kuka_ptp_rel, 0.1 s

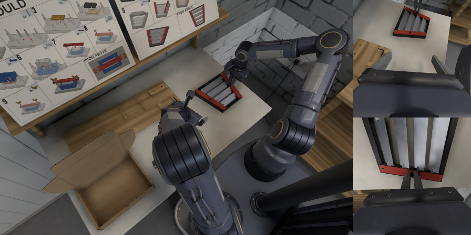R joints 63 42 50 101 -63 59 -73, 424 -408 858, 0 0 -100, 100 -3 0, 9. L joints -30 34 -9 116 61 29 65, 399 -74 977, 9 -70 -71, -99 -12 0, 110. Torso joints 527. Base. Camera 146 322 1755, 32 -36 -88, -70 -71 4

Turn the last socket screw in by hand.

R: PTP_REL {A1 -0.75, A2 -0.47, A3 -1.27, A4 -0.07, A5 0.92, A6 -0.71, A7 11.73}
R: GRIP(6.3)
L: PTP_REL {A1 0.06, A2 0.04, A3 0.05, A4 0.02, A5 0.08, A6 -0.04, A7 -0.12}
